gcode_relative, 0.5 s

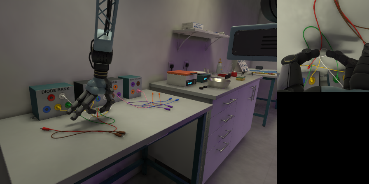R 696 252 43, 13 3 -99, 17 98 6, 17, tips 0 -22 158, 30 125 157, 0 19 160, -30 125 157. Camera 67 702 330, 62 -74 -24, -76 -65 2

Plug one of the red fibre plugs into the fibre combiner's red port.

G91 G1 X-2.4 Y2.4 Z-12.5 A-0.9 B0.6 C0.1 S17.0
